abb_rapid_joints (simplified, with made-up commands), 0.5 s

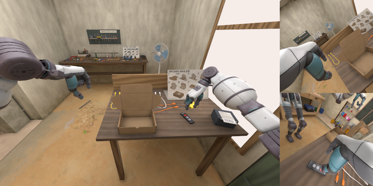R joints 90 41 -43 63 96 -107 -89, 791 -369 951, -1 -1 -100, -33 94 -1, 30, tips 21 23 153, 22 93 154, 9 54 92. L joints 81 64 -30 130 58 -82 42, 657 274 1165, 25 -4 -97, -95 16 -25, 31, tips 21 -23 153, 21 -93 155, 9 -54 93. Torso joints 437. Base. Head 0 31. Camera 226 0 1414, 85 0 -52, 0 -100 0
T_ROB_R: MoveAbsJ [89.7,41.3,-42.7,63.1,96.1,-107.2,-89.3], v10, fine, tool0;
T_ROB_R: g_MoveTo 30.1;
T_ROB_R: Set_thumb [21.1,23.0,152.9];
T_ROB_R: Set_index [21.9,92.9,154.5];
T_ROB_R: Set_middle [8.9,54.0,92.5];
T_ROB_L: MoveAbsJ [81.1,64.5,-30.4,130.4,58.4,-82.1,42.2], v10, fine, tool0;
T_ROB_L: g_MoveTo 30.7;
T_ROB_L: Set_thumb [21.0,-22.6,153.5];
T_ROB_L: Set_index [21.5,-93.4,154.6];
T_ROB_L: Set_middle [8.8,-54.1,92.7];
Set_torso [436.7];
Set_base [0.0,0.0,0.0];
Set_head [0.0,31.5];

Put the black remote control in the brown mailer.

T_ROB_R: MoveAbsJ [89.7,41.2,-42.7,63.0,96.1,-107.2,-89.3], v10, fine, tool0;
T_ROB_R: g_MoveTo 107.9;
T_ROB_R: Set_thumb [21.9,-12.1,152.2];
T_ROB_R: Set_index [29.2,127.9,154.0];
T_ROB_R: Set_middle [6.1,123.3,154.6];
T_ROB_L: g_MoveTo 30.4;
T_ROB_L: Set_thumb [21.0,-22.8,153.5];
T_ROB_L: Set_index [21.2,-93.0,154.6];
T_ROB_L: Set_middle [8.8,-54.1,92.8];
Set_base [0.1,-0.1,0.0];
